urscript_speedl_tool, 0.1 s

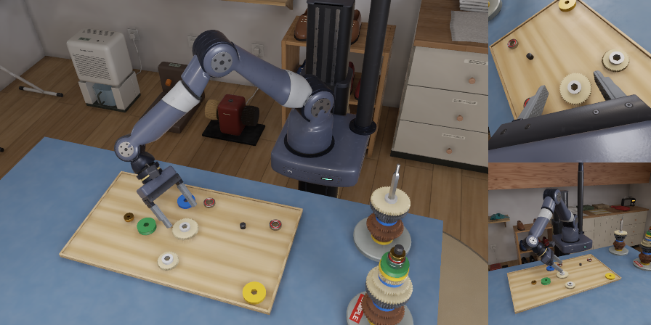R -232 945 829, 54 71 -46, -64 0 -77, 85. Base. Camera 1017, -4 68 73, 100 6 0

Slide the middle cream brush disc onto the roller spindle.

speedl(in_tool([-0.007, 0.002, -0.001, 0.00, 0.00, 0.00]), a=5)
rq_move(58)
set_base([0.000, 0.000, 0.00])
